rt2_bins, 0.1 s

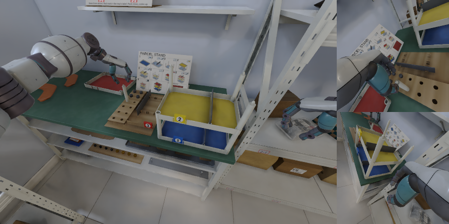R 515 -467 230, 0 0 -100, 91 41 0, 34, tips 22 30 154, 29 85 155, 6 85 154. L 974 280 186, 1 -1 -100, -50 87 -1, 41, tips 21 -27 153, 33 -89 154, 9 -89 155. Base. Head -1 42. Camera 215 -1 592, 74 -1 -67, -2 -100 0

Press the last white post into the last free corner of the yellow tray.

0 128 128 128 128 128 128 181 128 128 128 128 128 128 128 128 128 128 128 128 128 128 128 168 128 128 128 128 128 128 128 128 128 128 128 128 128 128
